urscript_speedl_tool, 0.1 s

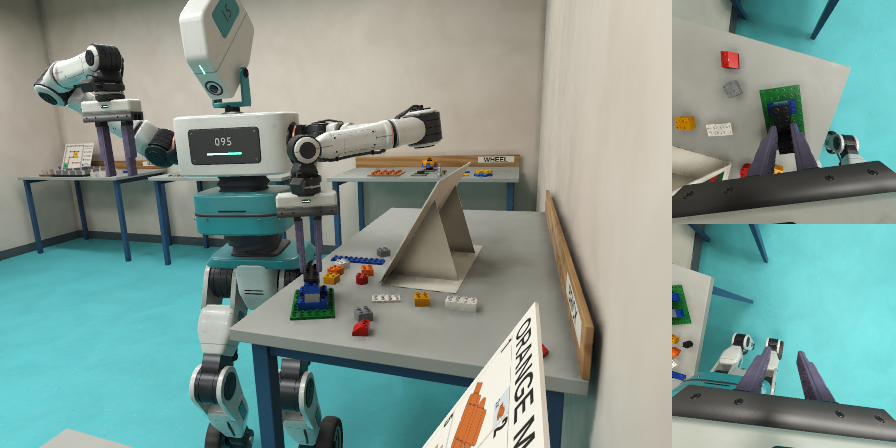R -525 98 1111, 0 100 0, -98 0 21, 48. L -71 318 980, 0 100 0, -100 0 -2, 25. Base. Camera 411, -1 22 97, 100 5 0

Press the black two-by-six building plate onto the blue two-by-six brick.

speedl(in_tool([0.000, 0.000, 0.000, 0.00, 0.00, 0.00]), a=5) # right
rq_move(160) # right
speedl(in_tool([0.000, 0.000, 0.026, 0.00, 0.00, 0.00]), a=5) # left
rq_move(255) # left
set_base([0.000, 0.000, 0.00])
